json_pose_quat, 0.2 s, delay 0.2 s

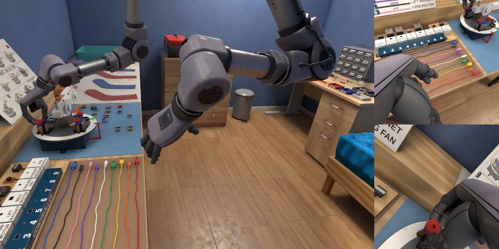R 382 -370 140, -5 4 -100, 88 -47 -7, 16, tips 12 31 124, 22 62 125, 5 60 125, -12 41 57, -27 39 53. L 180 210 268, -53 -26 -81, -77 55 32, 96, tips 15 12 123, 26 -105 124, 5 -106 125, -16 -106 122, -40 -102 103. Base. Camera 493 598 568, -60 -65 -46, -75 66 5
{"right": {"position": [0.382, -0.370, 0.140], "rotation": [0.033, -0.857, -0.515, 0.012], "gripper": 0.016, "thumb": [0.012, 0.031, 0.124], "index": [0.022, 0.062, 0.125], "middle": [0.005, 0.060, 0.125], "ring": [-0.012, 0.041, 0.057], "little": [-0.027, 0.039, 0.053]}, "left": {"position": [0.180, 0.210, 0.268], "rotation": [0.310, 0.473, -0.825, -0.018], "gripper": 0.096, "thumb": [0.015, 0.012, 0.123], "index": [0.026, -0.105, 0.124], "middle": [0.005, -0.106, 0.125], "ring": [-0.016, -0.106, 0.122], "little": [-0.040, -0.102, 0.103]}, "base": [0.000, 0.000, 0.000]}

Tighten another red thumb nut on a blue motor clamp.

{"right": {"position": [0.383, -0.368, 0.140], "rotation": [0.010, -0.994, -0.098, 0.043], "gripper": 0.001, "thumb": [0.014, 0.036, 0.122], "index": [0.022, 0.059, 0.124], "middle": [0.005, 0.058, 0.124], "ring": [-0.012, 0.043, 0.056], "little": [-0.028, 0.040, 0.051]}, "left": {"position": [0.180, 0.211, 0.269]}}
